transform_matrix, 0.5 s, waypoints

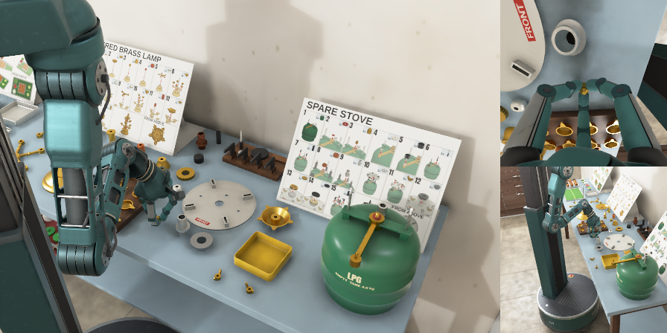R 203 129 29, 0 0 -100, -99 -11 0, 10, tips 0 -12 152, 11 7 152, -12 7 152. Base. Camera 113 -849 928, 27 75 -61, 94 -34 0
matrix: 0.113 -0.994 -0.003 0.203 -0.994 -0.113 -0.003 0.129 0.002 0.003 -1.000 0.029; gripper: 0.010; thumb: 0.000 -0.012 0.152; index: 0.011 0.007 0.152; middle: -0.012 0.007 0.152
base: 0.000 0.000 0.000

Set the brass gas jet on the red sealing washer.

matrix: -0.131 -0.991 -0.004 0.290 -0.991 0.131 -0.004 0.124 0.004 0.004 -1.000 0.100; gripper: 0.000; thumb: 0.000 -0.005 0.150; index: 0.003 0.002 0.148; middle: -0.003 0.001 0.147
